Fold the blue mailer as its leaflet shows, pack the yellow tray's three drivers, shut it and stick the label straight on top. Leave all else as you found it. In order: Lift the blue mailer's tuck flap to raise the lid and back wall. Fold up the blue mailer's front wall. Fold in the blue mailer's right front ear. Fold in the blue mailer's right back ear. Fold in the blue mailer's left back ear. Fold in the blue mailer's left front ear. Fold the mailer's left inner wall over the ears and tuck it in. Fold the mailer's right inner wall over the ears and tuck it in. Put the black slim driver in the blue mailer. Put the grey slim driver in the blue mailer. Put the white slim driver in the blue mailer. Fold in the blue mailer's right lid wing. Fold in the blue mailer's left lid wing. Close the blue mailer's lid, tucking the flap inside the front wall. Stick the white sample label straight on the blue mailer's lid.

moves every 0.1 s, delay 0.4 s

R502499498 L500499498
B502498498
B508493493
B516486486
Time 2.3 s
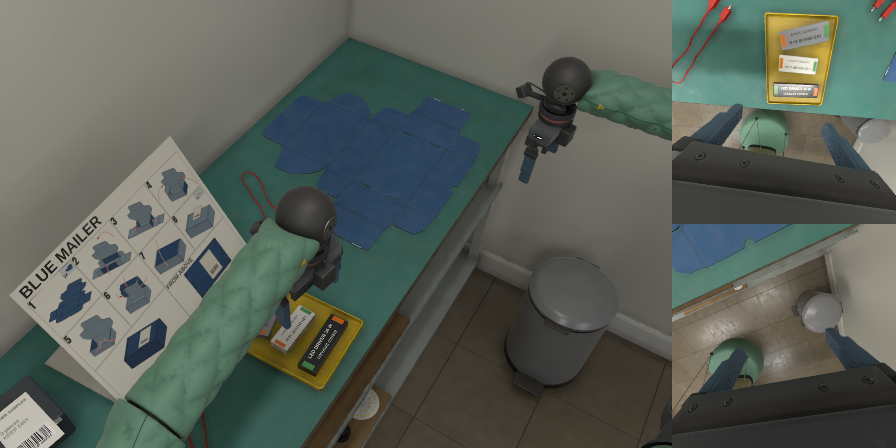C551 R612745491500600499565500576110e727708441 L494733397500600500564500576110e439694284

R501501501 B522479480
L501500502 B528473475
B533470471
B535468469
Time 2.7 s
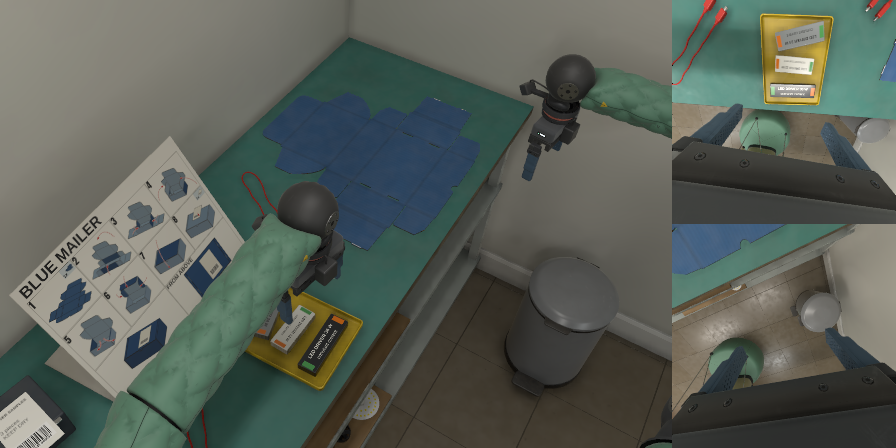C551 R614744492500600500565500576110e728708442 L495733399500600500565500576110e439695288

B536466468
B534468469
B530471472
B526475476
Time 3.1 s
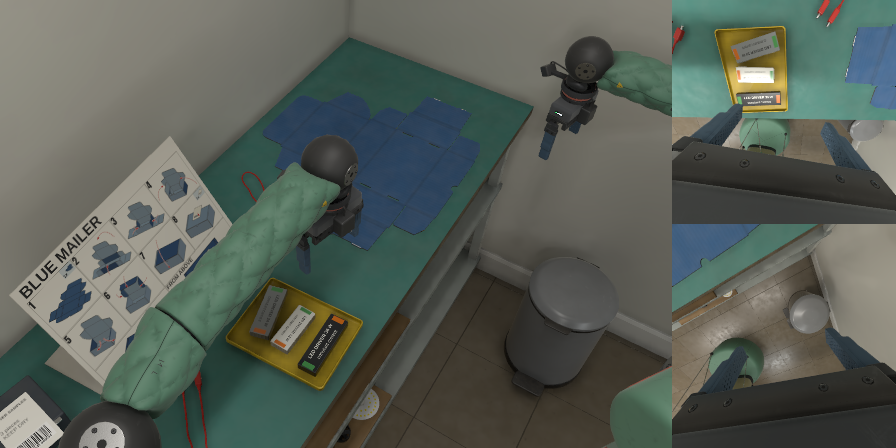C551 R629746511500600499571501570110e737709450 L503734428500600500571500570110e438695316

B519482483
B512489489
hold
R502497496
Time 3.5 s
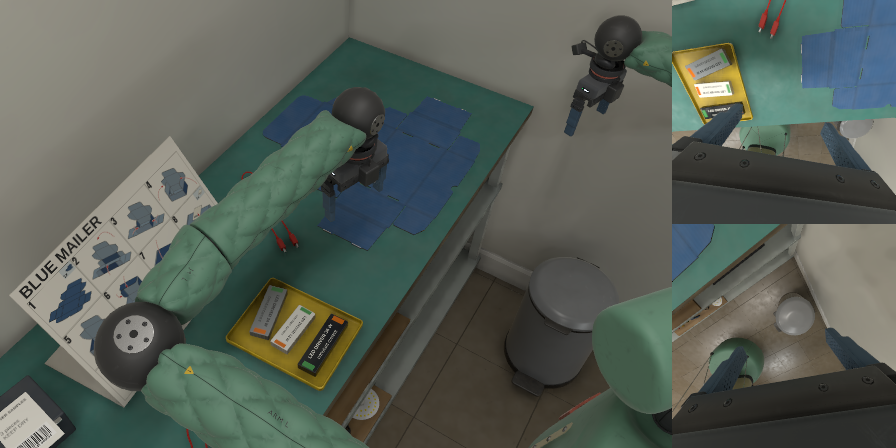C551 R648745528500600499577501564110e751708457 L515734456500600499577500564110e440694351

hold
hold
hold
L500499500
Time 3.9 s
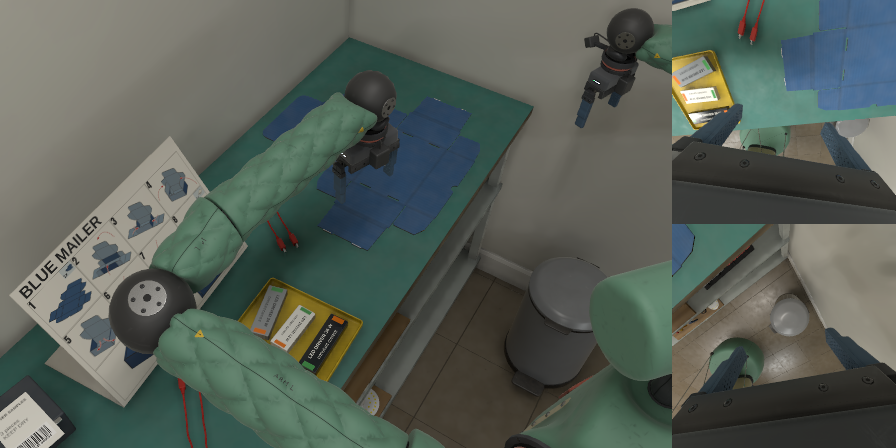C551 R653745532500600499579501562110e756708460 L519733464500600500579500562110e442694364

L501499498
L502499497501499498500
L505501499501497496500e501505504
L508502500500496494500e501505504
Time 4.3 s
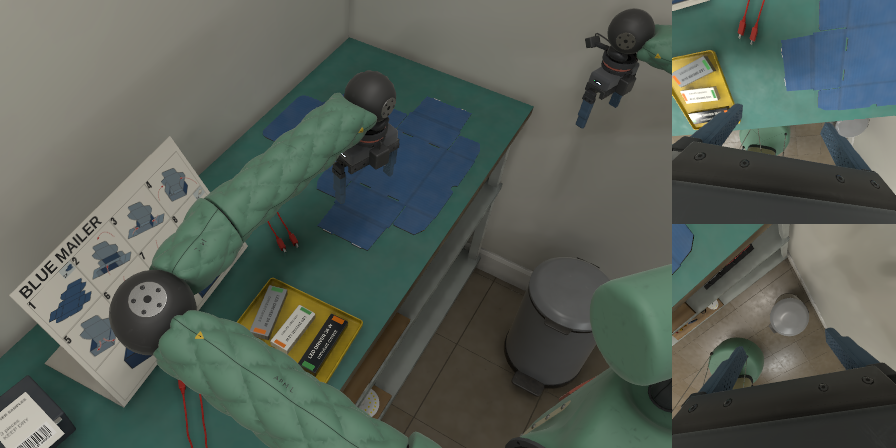C551 R654745532500600499579501562110e756707460 L519733464500600500579500562110e442695365

L511503501500495492500e501506504
L514504501500493490500e499509502
L516504501500492488500e499510502
L518504501500491486500e498512501
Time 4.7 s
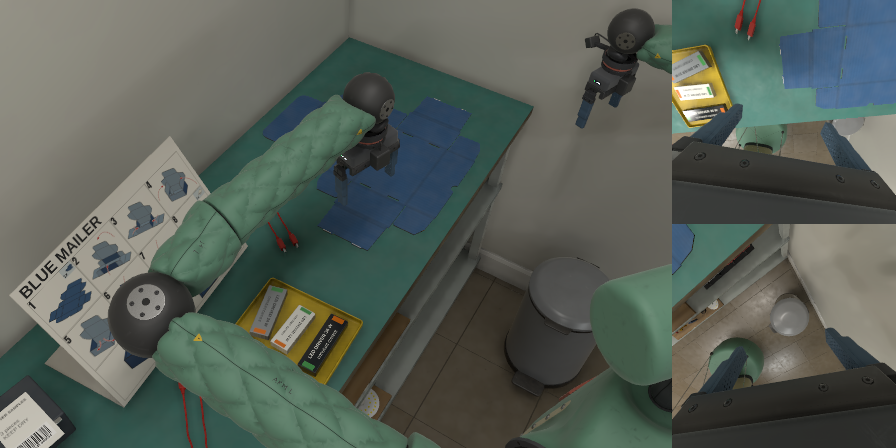C551 R654745532500600499579500562110e756707460 L520734464504600500577497564110e442695364

L520504502499489484500e498513501
L522502502498487482500e498513501
L524500504497485480500e497516500
L524497505496484479500e498516501
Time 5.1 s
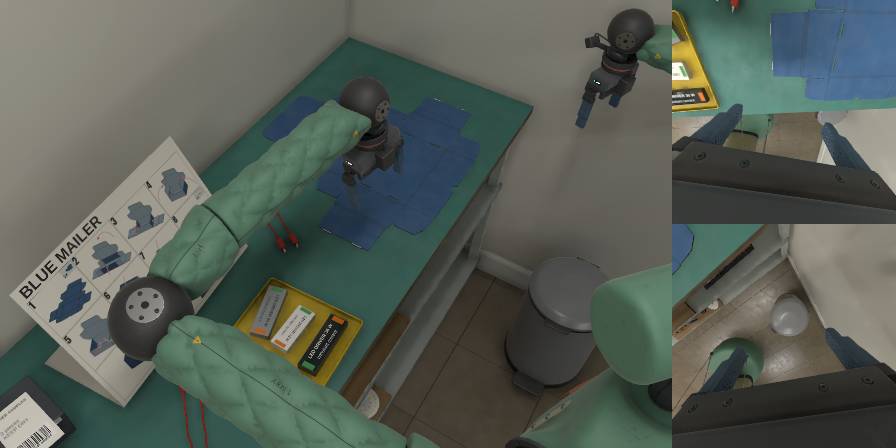C551 R654745532500600499579501562110e756707460 L526736465516599501570488570110e441697364

L524495506495482477500e497517499
L524491508493480475500e497518499
L522488510491479474500e497519499
L519486513489477472500e497518498
